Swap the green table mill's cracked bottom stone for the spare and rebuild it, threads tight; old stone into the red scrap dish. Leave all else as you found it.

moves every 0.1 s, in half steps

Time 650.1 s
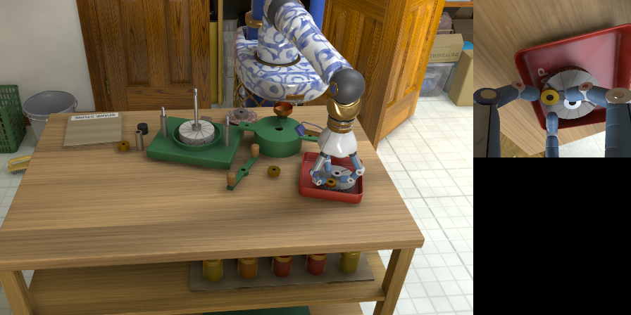C536 R566686477501600500582499558039t500472633i523514632m476514632e538610553

hold
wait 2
R500502500
R500506500
R500508500
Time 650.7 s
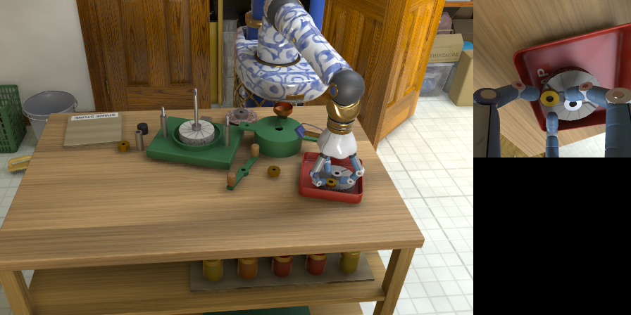C536 R566687477501600500582499558039t500472633i523514632m476514632e538610553

R500508500
R500508500
R500508500
R500508500
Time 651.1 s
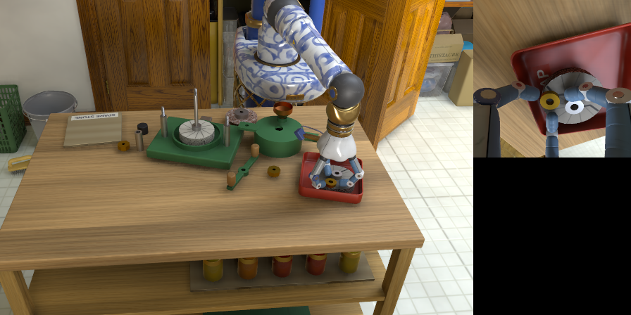C536 R566689477501600500582499558039t500472633i523514632m476514632e538611552

R500508500
R500506500
R500504500
hold
R500500500
hold
